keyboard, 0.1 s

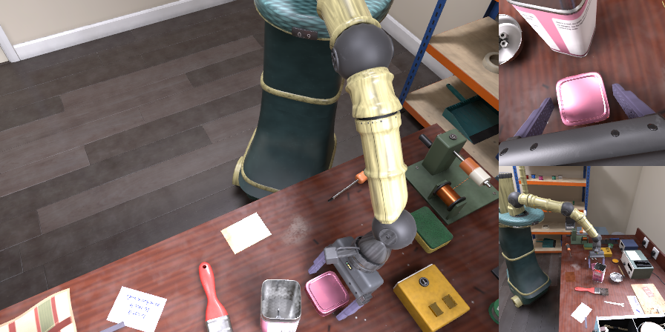R 165 853 302, -42 88 -21, -45 0 89, 100. Camera 870, 0 80 60, 100 0 0

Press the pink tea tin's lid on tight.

-
